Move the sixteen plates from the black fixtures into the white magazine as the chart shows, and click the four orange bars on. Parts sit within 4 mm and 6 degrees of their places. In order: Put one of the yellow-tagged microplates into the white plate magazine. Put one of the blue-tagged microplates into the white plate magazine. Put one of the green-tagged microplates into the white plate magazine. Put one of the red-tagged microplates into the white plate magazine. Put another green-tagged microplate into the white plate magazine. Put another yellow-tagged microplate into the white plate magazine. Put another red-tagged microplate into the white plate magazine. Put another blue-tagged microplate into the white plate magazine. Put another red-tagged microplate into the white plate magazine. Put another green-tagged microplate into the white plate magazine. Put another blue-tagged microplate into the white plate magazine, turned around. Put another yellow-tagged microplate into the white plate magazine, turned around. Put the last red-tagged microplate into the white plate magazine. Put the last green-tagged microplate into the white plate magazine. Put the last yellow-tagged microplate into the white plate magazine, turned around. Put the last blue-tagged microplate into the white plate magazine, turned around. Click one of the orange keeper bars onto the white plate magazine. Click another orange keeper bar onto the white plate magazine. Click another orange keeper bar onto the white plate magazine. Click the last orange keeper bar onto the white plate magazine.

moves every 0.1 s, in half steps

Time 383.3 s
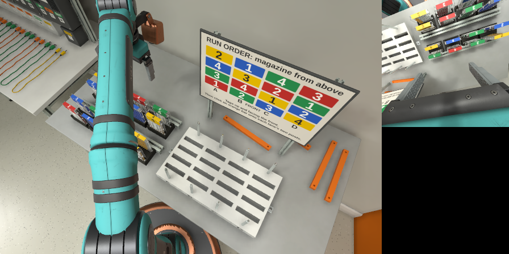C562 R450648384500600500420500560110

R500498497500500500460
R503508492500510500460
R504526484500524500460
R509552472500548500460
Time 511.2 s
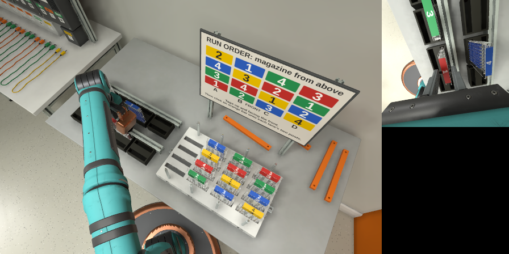C562 R420697360501600500554500584030

hold
hold
hold
hold
hold
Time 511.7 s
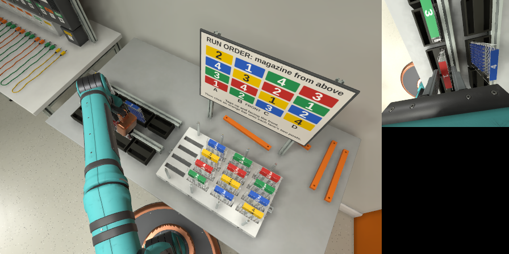C562 R420699360500600500554500584030

hold
hold
R501496496
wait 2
R501498499500500500471
hold
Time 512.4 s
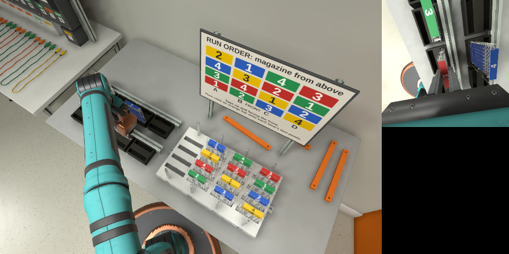C562 R420699360500600500554500584014

hold
R500498497
R500486497
R500462497
R503430494
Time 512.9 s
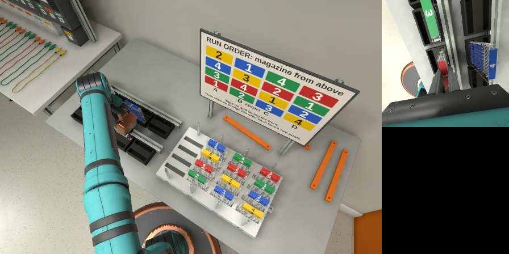C562 R420698360500600500554500584014

R509400492
R526398480
R551418461
R581448440
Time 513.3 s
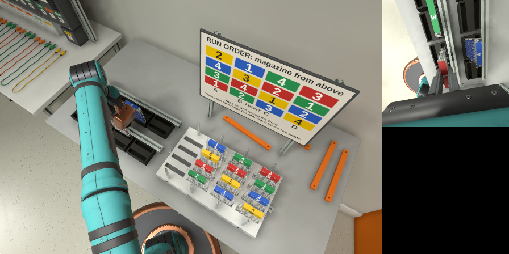C562 R422685359500600500554500584014

R604472423
R617486413
R624494409
R625498408
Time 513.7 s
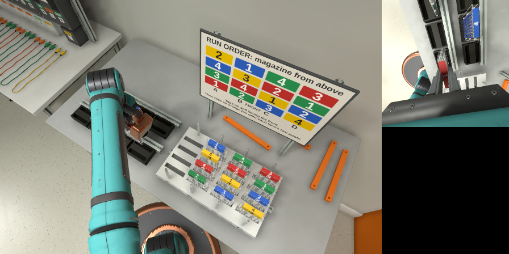C562 R440680346499600500554500584014

R627500406
R625504408
R625508408
R621518412
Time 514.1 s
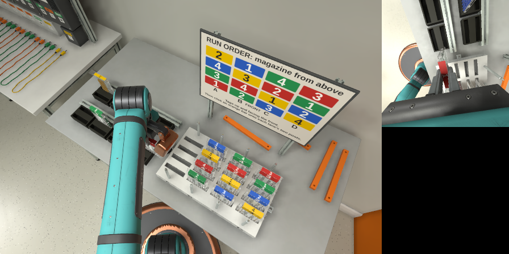C562 R457680333499600500554500584014

R612530417
R590538434
R558544457
R530538476
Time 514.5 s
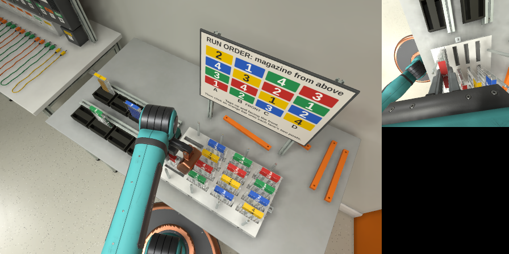C562 R475686320499600501554500584014

hold
hold
hold
hold
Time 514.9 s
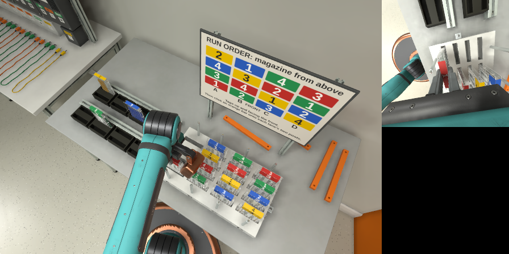C562 R477689319500600500554500584014

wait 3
R499500501
hold
hold
R499510501
R499522501
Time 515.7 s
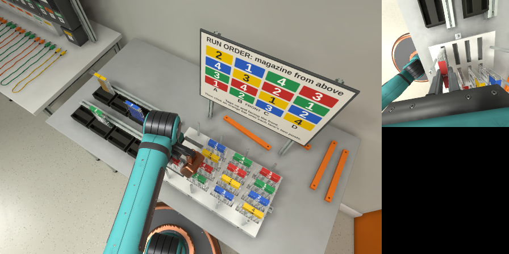C562 R476690319500600500554500584014

R499538501
R499544501
R497542500
R499532499
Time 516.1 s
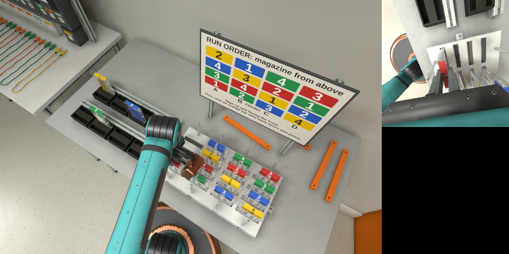C562 R476696319500600500554500584014

R499520499
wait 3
R500498500
hold
hold
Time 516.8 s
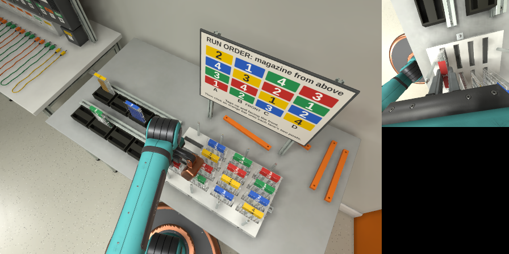C562 R476698319500600500554500584014

hold
R499498499500500500516
hold
hold
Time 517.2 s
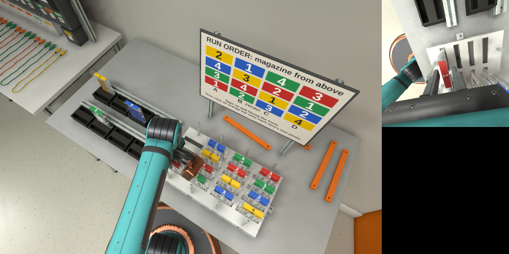C562 R476698319500600500554500584030

hold
R500492500
R499476501
R489460508
R466448522
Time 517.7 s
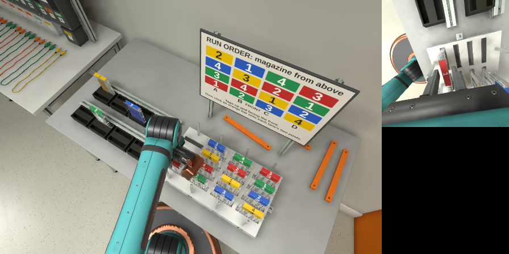C562 R476695320500600500554500584030

R437448542
R409456562
R389468576
R378480584
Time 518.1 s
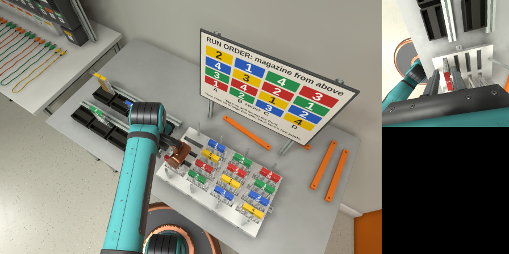C562 R465688328501600500554500584030

R372488587
R369494587
R369496587
R371498585
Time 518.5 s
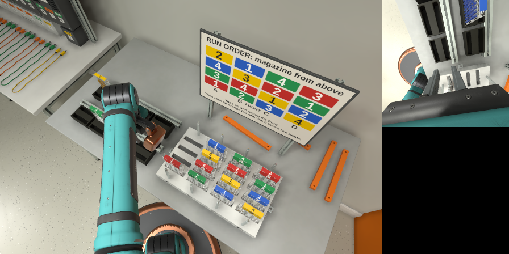C562 R445687342501600500554500584030

R371500585
R371500585
R369500587
R371502588
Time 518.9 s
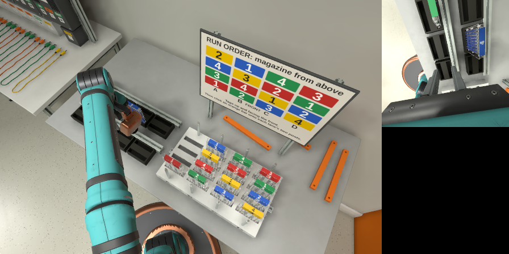C562 R425687356501600500554500584030

R372508587
R374516585
R383528578
R403544564
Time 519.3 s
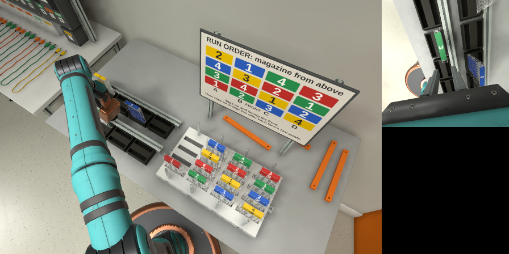C562 R405689369501600500554500584030

R430554546
R460556525
R482546510
R494530500
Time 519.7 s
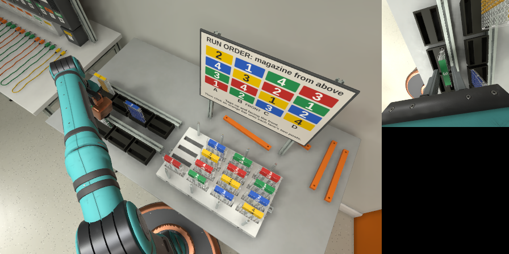C562 R396697376500600500554500584030

hold
hold
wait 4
R503496497
hold
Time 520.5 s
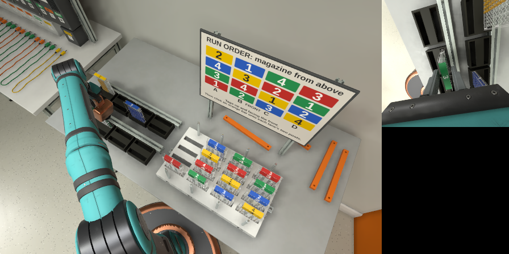C562 R396699376500600500554500584030

hold
hold
hold
R500496497500500500471
hold
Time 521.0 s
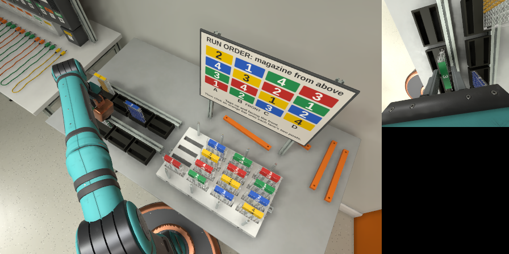C562 R397699375500600500554500584024

hold
hold
R500490497
R500470497
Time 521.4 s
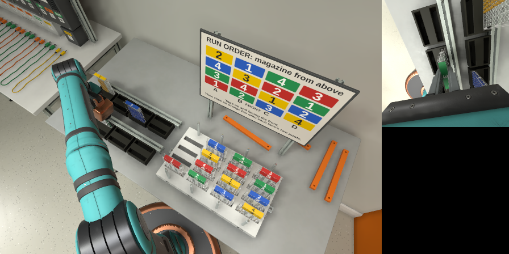C562 R397699375500600500554500584014

R503440494
R511406492
R526390483
R553396471
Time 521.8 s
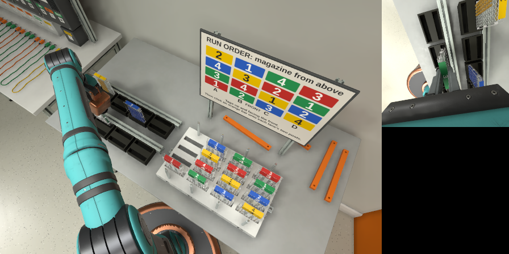C562 R399685374500600500554500584014

R578420457
R601450443
R618474434
R625492430
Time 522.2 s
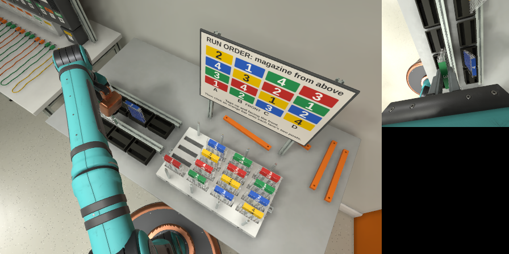C562 R412678367499600500554500584014

R628500430
R628502430
R626502429
R626502429
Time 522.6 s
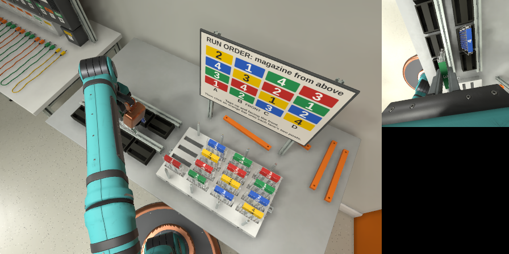C562 R434678355499600500554501584014

R628502427
R629502429
R629502429
R628502430
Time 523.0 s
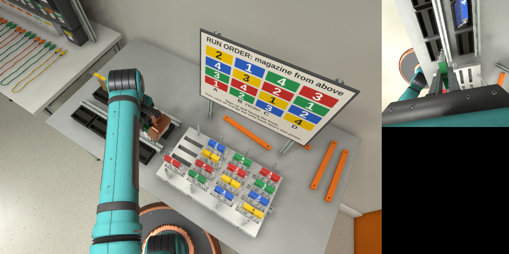C562 R454679344499600500554501584014

R628506430
R628508430
R622516433
R608532441
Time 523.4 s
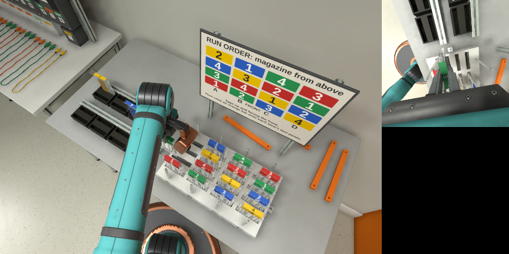C562 R474680334499600500554501584014

R584546454
R553550471
R526544486
R509528494
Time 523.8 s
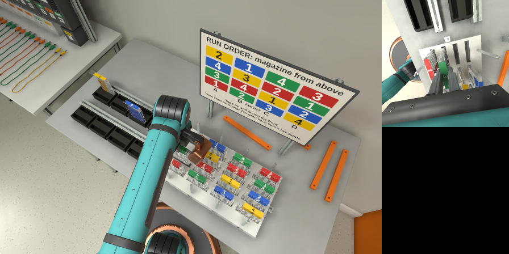C562 R482687329499600500554500584014

hold
hold
hold
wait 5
R497510500
